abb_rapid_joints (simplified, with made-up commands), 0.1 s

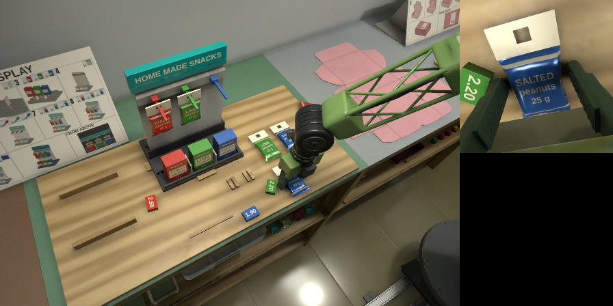R joints -5 48 90 0 42 53, 941 72 23, 0 0 -100, -75 -66 0, 71. Torso joints 554. Base. Camera 1066 561 806, 8 -57 -82, -98 -21 5
MoveAbsJ [-4.7,48.2,90.3,-0.1,41.7,53.3], v10, fine, tool0;
g_MoveTo 70.8;
Set_torso [553.6];
Set_base [0.0,0.0,0.0];

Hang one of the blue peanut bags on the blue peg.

g_MoveTo 52.8;
Set_base [0.1,0.0,0.0];
